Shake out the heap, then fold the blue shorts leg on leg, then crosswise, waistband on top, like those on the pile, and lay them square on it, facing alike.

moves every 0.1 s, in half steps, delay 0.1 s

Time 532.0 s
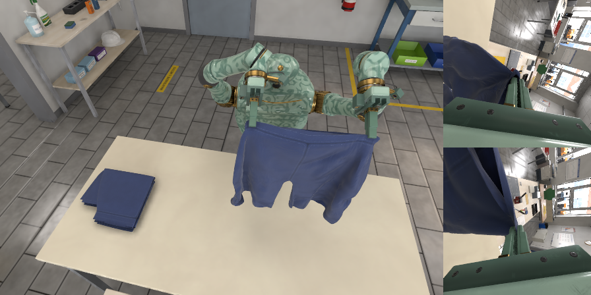C549 R518631386489551415494414450004e485645476 L600631374489551415493414449003e638664442

R501496503
hold
hold
hold
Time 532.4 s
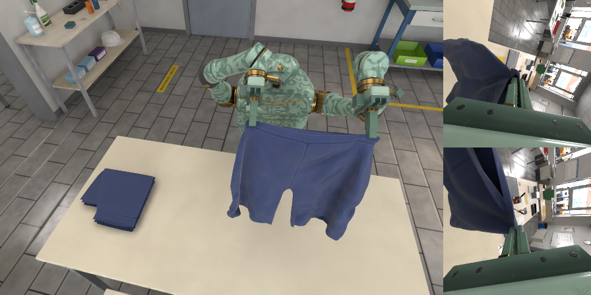C549 R518630386489550414494413450004e485645476 L600631374489550414494414450003e638664442

hold
hold
hold
hold
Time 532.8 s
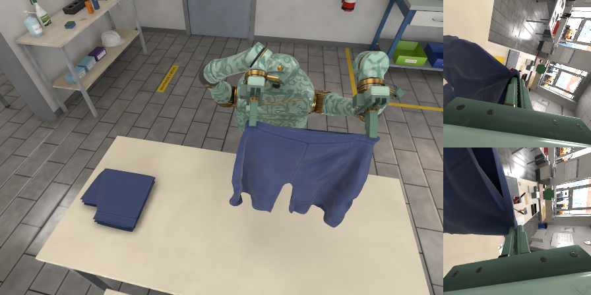C549 R518630386489550414494413450004e485645476 L600631374489550414494414450003e638664442

hold
hold
hold
hold
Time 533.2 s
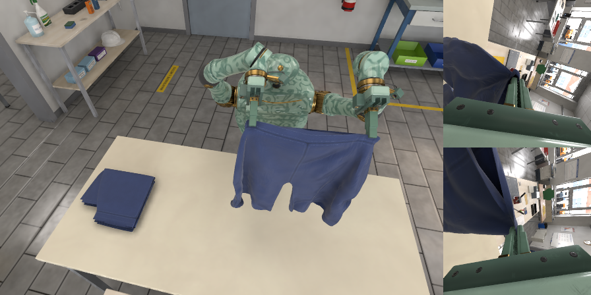C549 R518630386489550414494413450004e485645476 L600631374489550414494414450003e638664442

hold
hold
hold
hold
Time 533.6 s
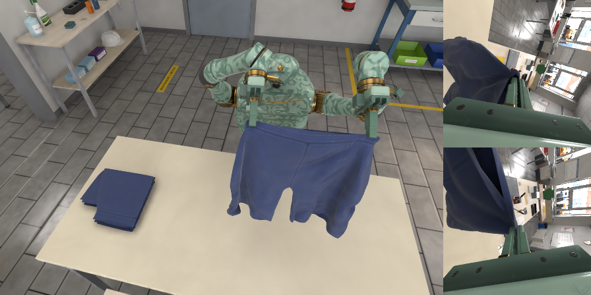C549 R518630386489550414494413450004e485645476 L600631374489550414494414450003e638664442

hold
hold
hold
hold
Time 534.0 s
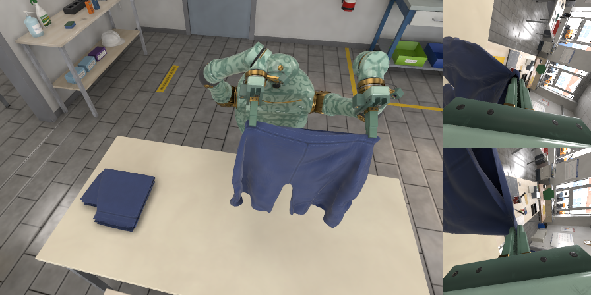C549 R518630386489550414494413450004e485645476 L600631374489550414494414450003e638664442

hold
hold
R499500502 L502498501
Re495500497 Le504498501
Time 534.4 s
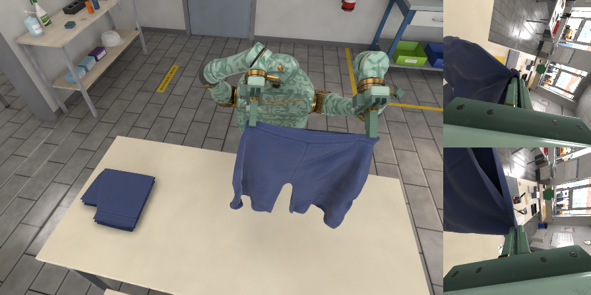C549 R518630386489550414494413450004e485645476 L600631374489550414494414450003e638664442

Re492494497 L500500500e509496501
R499498502e488486499 Le512494501
Re486482503 L501500503e514494500
Re483480503 Le516492501
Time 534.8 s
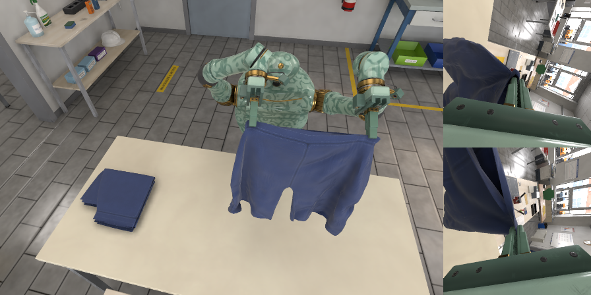C549 R519630386489550414494413450004e484644476 L600631374489550414494414450003e639663442

Re483478503 Le518490502
Re483476503 Le517490504
Re483476503 Le517490504
Re483476503 Le517488507
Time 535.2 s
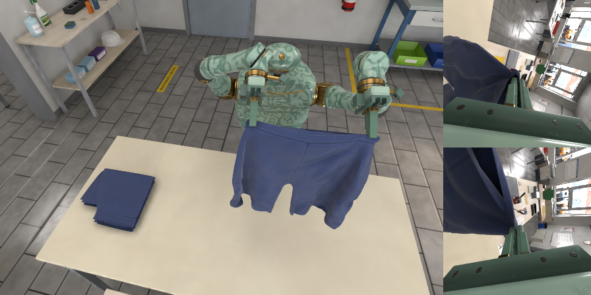C549 R519630386489550414494413450004e480639477 L600631374489550414494413450003e643661443

Re485476504 Le517488507
Re486478503 Le516488506
R499500502e488478504 L502500501e513488506
R499498502e491480503 Le511490505
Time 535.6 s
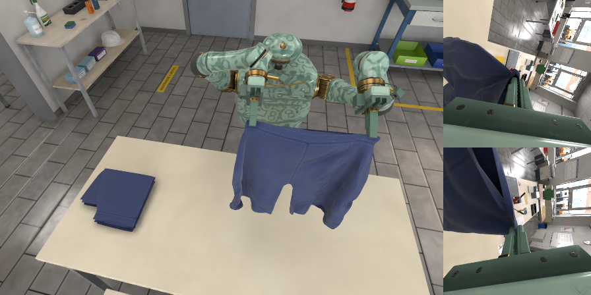C549 R518630386488550414494413450004e477634478 L600631374489550414494413450003e646658444

R498498503e492486502 Le509492504
Re494490501 L501498503
R499498502
hold
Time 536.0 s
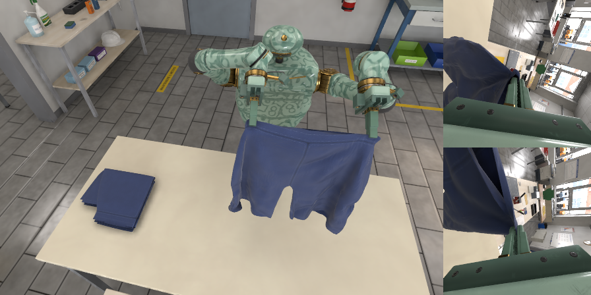C549 R519630386489550414494413450004e476630478 L600631374489550414494414450003e648657445

hold
R499496502
hold
hold
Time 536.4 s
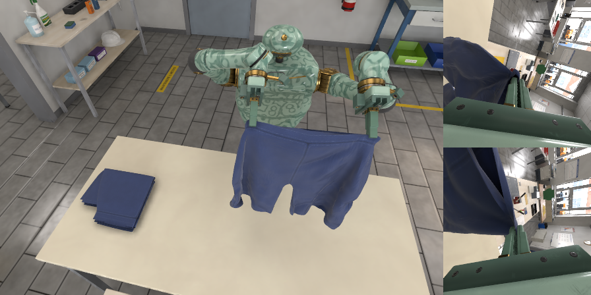C549 R519630386489550414494414450004e476630478 L600631374489550414494414450003e648656445

hold
hold
hold
hold
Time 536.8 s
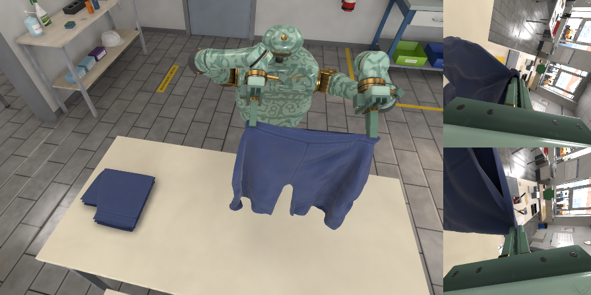C549 R519630386489550414494414450004e476630478 L600631374489550414494414450003e648656445

hold
hold
hold
hold
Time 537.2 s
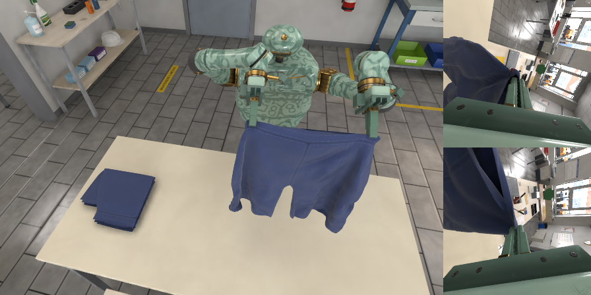C549 R519630386489550414494414450004e476630478 L600631374489550414494414450003e648656445

hold
hold
hold
hold
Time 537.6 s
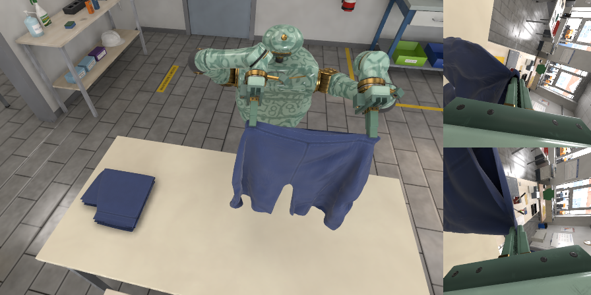C549 R519630386489550414494414450004e476630478 L600631374489550414494414450003e648656446

hold
hold
hold
hold
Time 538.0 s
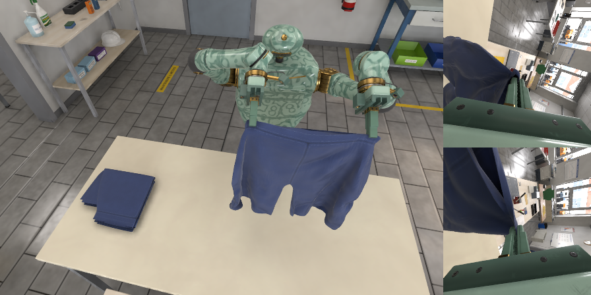C549 R519630386489550414494414450004e476630478 L600631374489550414494414450003e648656446

hold
hold
hold
hold
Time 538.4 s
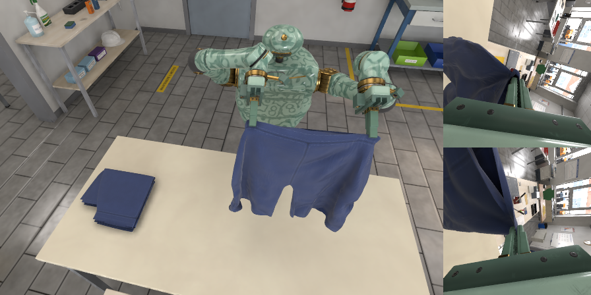C549 R519630386489550414494414450004e476630478 L600630374489550414494414450003e648656446

hold
hold
hold
hold
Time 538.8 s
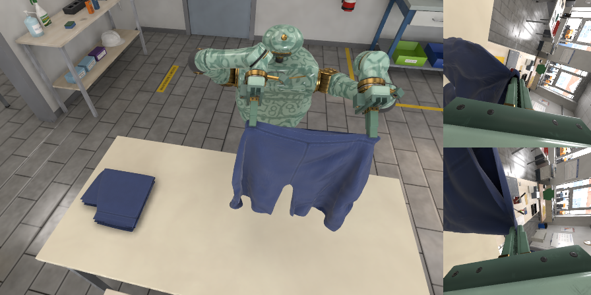C549 R519630386489550414494414450004e476630478 L600630374489550414494414450003e648656446

hold
R487498472490504501500 L488500468491504499500
R476500438483506501500 L474500427483506501500
R463506396477508502500 L457506380476508503500
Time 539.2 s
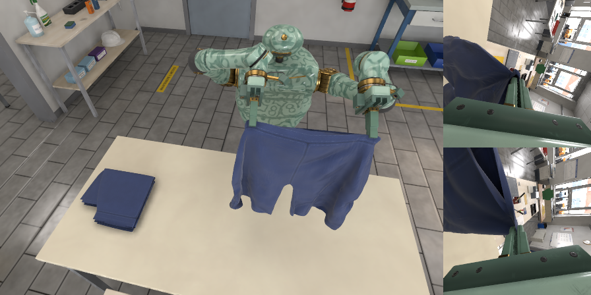C549 R518630384488548413494412452004e476631477 L600630372488549414493413452003e647657445

R454508371472508503500 L450510351471508505500
R456512375472508506500 L452514355471508505500
R460516390474506507500 L459518374473506504500
R466522410477506506500 L465524397476504503500
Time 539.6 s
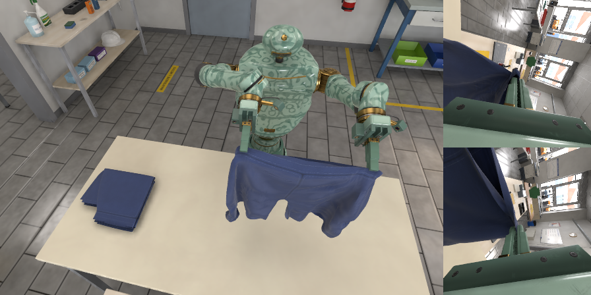C549 R511632363483535408493407465004e483640468 L592632347482536408493407465003e632660440

R470540430481504504500 L469538420479502503500
R479558452 L478556447487502501500
R490576486497502501500e476524493 L492576483497502501500
R502588516506502499500 L504590512506500499500
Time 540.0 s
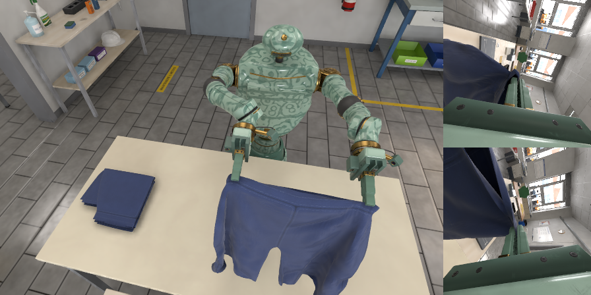C549 R504641344479522405495402479004e490651461 L584641326478522405495402479003e617660440

R512602551514500497500 L514602548512500496500e593588490
R517618576521500494500 L518618574519500496500e605590500
R520624597526500493500 L522626596528500494500
R524622609532500492500 L525624610532500492500
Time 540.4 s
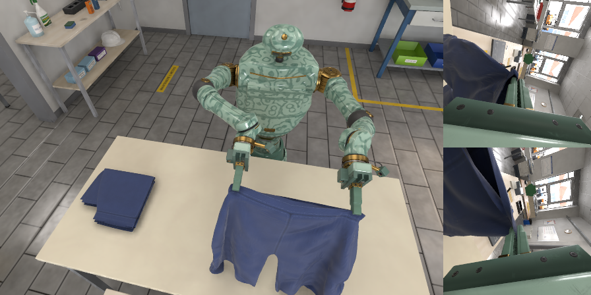C549 R506663352479530407493405471004e477653463 L586663334479530407493405471003e635678438

R525620618534502492500 L530622618534500492500
R525618618536502493500 L528620617534500492500
R526616616536500493500 L529618615534500492500
R525616618536500493500 L529616615534500492500
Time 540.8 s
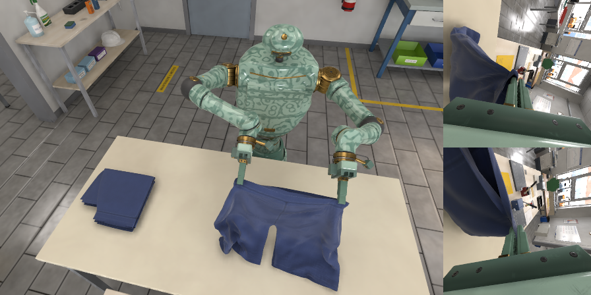C549 R511689376481551416488414451004e466654468 L591689357481551416488414451003e653691444

R525612618534502492500 L529612615536500493500
R526608613533502493500 L529606613536500493500e553512535
R525602608533500493500 L527602607534500492500
R522592601530500494500e496524495 L526594601530500491500
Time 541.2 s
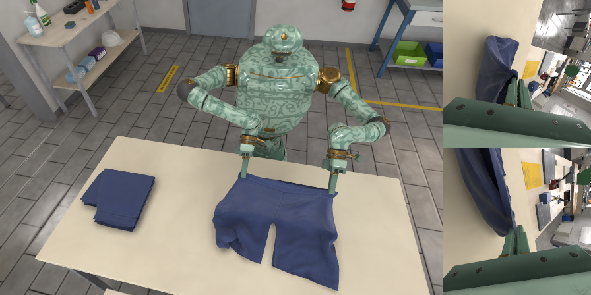C549 R516713400485570430484429432004e462658469 L597712381484570430484429432003e665697452

R519580587528500494500e503522492 L522582589526500493500
R516568573522500496500 L519568573523500494500
R511550553517500497500 L515550550518500495500
R507530533513502499500 L508532534512500496500
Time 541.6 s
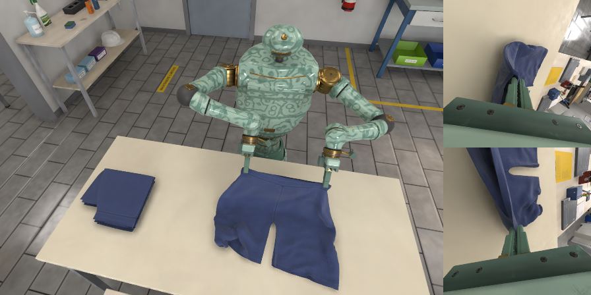C549 R521730418488582444482443420004e461663468 L601730400487582445481443420003e673700458

R502514518508502498500 L504516519
hold
hold
hold
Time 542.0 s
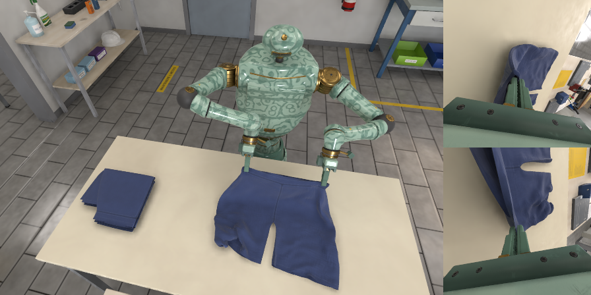C549 R521734422489585449480448417004e461665467 L602734404488585449480448417003e674701460

hold
hold
hold
hold
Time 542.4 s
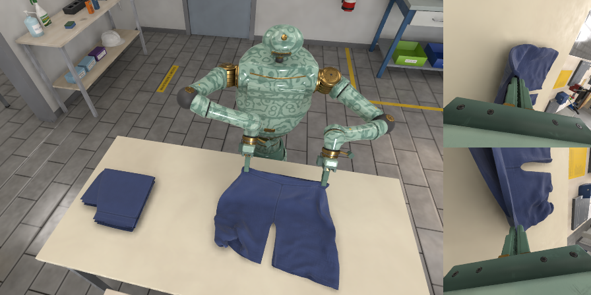C549 R521734422489585449480448417004e461665467 L602734404488585449480448417003e674701460

hold
hold
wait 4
R503502509504500501500 L503502509504500498500
R506506521507500500500 L506506521507498497500
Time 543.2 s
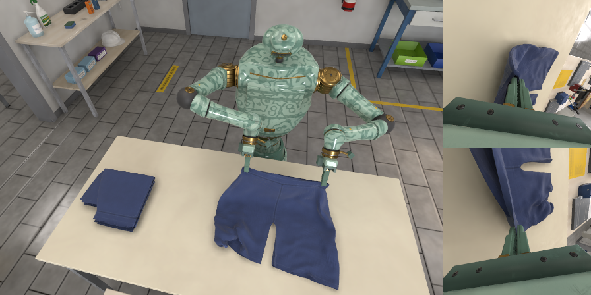C549 R521734422489585449480448417004e461665467 L602734404488585449480448417003e674701460

R507510533510500499500 L510510533509498497500
R508516542513500499500 L510514543511500498500
R511522548516500498500 L510522550517500497500
R512528554517500497500 L512528554519500496500
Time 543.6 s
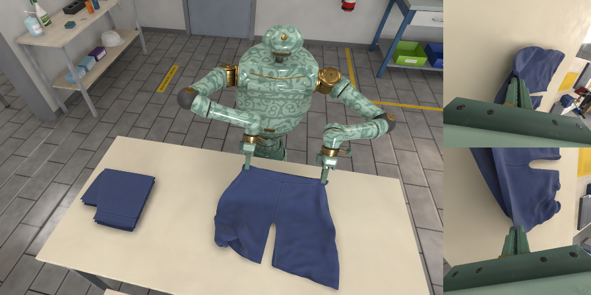C549 R523737428490588454480453414004e461666467 L603737410490588454480453414003e675700461

R512532554518500498500 L512532554518500495500
R512536551518500498500 L511534553518498495500
R511538548517500497500 L511538548517498497500
R509542544517500497500 L511544545517500497500
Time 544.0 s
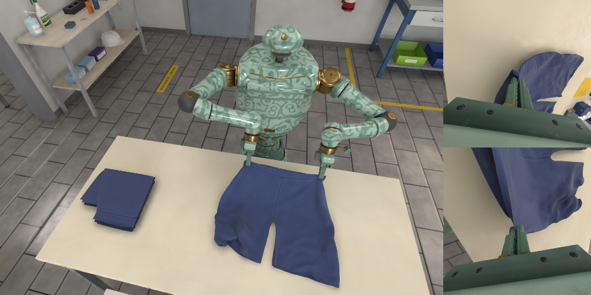C549 R525743439491593465479464409004e462670466 L605743421493594465480465409003e677700463

R508546542515500496500 L510548543515500496500
R510548540515500496500 L511548541515500496500
R508548542515500496500 L511548541515500496500
R510548540514500497500 L511548541514500497500
